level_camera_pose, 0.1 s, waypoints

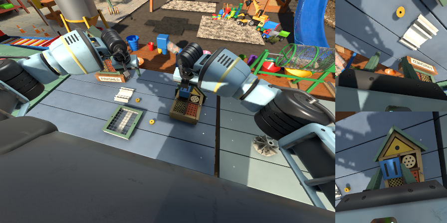R 93 413 425, 9 95 28, 95 1 -32, 51. L -193 398 514, 2 94 34, -100 6 -8, 60. Base. Head 15 56. Camera 532, 0 83 56, 100 0 0
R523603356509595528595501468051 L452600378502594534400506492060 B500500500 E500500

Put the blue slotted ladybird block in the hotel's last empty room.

R523607356509595529595501469040 L452599378502594535400505492060 E501496
